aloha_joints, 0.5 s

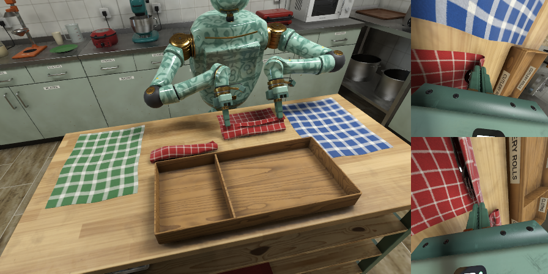R joints 76 34 -74 134 88 -131 44, 471 -111 59, 54 1 -84, 84 -2 54, 2. L joints 88 39 -86 134 84 -118 39, 475 125 58, 55 -1 -84, 84 -3 55, 2. Torso joints 227. Base. Camera 1196 -319 606, -77 11 -63, 20 98 -6
[1.531, 0.679, -1.496, 2.339, 1.464, -2.052, 0.677, 0.02, 1.331, 0.601, -1.293, 2.331, 1.528, -2.286, 0.765, 0.02, 0.227, 0.000, 0.000, 0.000]

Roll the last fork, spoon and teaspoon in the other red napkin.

[1.519, 0.675, -1.525, 2.374, 1.433, -2.084, 0.740, 0.00, 1.306, 0.607, -1.323, 2.370, 1.464, -2.303, 0.796, 0.05, 0.227, 0.000, 0.000, 0.000]
